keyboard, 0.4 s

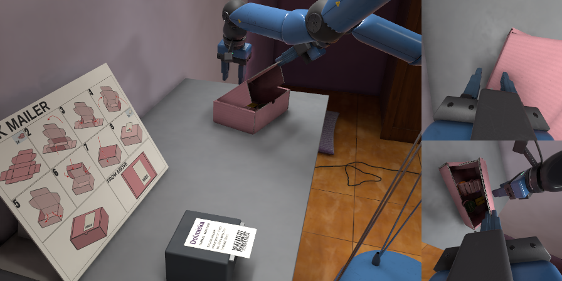R 212 375 1195, -63 64 45, -52 -77 37, 2. L 77 458 1275, 2 96 28, 91 10 -40, 44. Base. Camera 575, 0 47 88, 100 -1 0

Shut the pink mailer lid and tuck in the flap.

R> a2 f5 w3 i7 j10 x2 L> a5 r1 w3
